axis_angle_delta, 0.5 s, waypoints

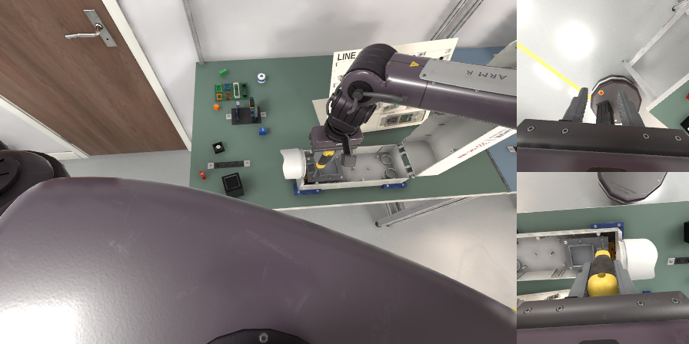R 448 -50 1048, 0 0 -100, -43 90 0, 31. L 109 539 1054, -1 0 -100, 87 -50 0, 44. Base. Head 20 66. Camera 110 23 1601, 38 14 -91, 34 -94 0

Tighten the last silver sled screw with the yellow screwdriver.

right position: -0.3 0.2 0.2; rotation: 0.00 0.00 1.00 59.1; gripper: 0.0
left position: -0.1 0.0 0.1; rotation: -0.66 -0.72 0.22 0.3
base: 0.0 0.0 0.0
